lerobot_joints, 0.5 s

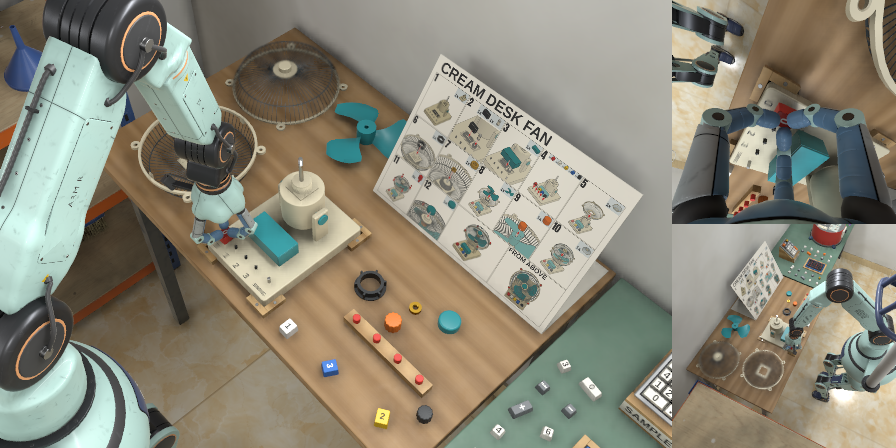R joints -19 34 123 -10 15 28, 361 131 45, 1 0 -100, 100 -1 1, 10, tips 0 -14 132, 11 6 132, -12 7 132. Torso joints 278. Base. Camera -18 -579 1168, 39 43 -81, 74 -67 0
{"j1.pos": -18.5, "j2.pos": 34.1, "j3.pos": 123.0, "j4.pos": -9.6, "j5.pos": 15.4, "j6.pos": 28.0, "grip.pos": 7, "thumb_x.pos": 0.0, "thumb_y.pos": -13.6, "thumb_z.pos": 131.7, "index_x.pos": 11.0, "index_y.pos": 6.3, "index_z.pos": 131.8, "middle_x.pos": -11.6, "middle_y.pos": 6.7, "middle_z.pos": 131.8, "t1.pos": 278.1, "forward.pos": 0.0, "left.pos": 0.0, "turn_left.pos": 0.0}

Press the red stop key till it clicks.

{"j1.pos": -18.5, "j2.pos": 34.3, "j3.pos": 123.0, "j4.pos": -9.7, "j5.pos": 15.2, "j6.pos": 28.1, "grip.pos": 7, "thumb_x.pos": 0.0, "thumb_y.pos": -13.3, "thumb_z.pos": 132.0, "index_x.pos": 10.1, "index_y.pos": 6.5, "index_z.pos": 131.0, "middle_x.pos": -10.7, "middle_y.pos": 5.8, "middle_z.pos": 131.1, "t1.pos": 277.7, "forward.pos": 0.0, "left.pos": 0.0, "turn_left.pos": 0.0}
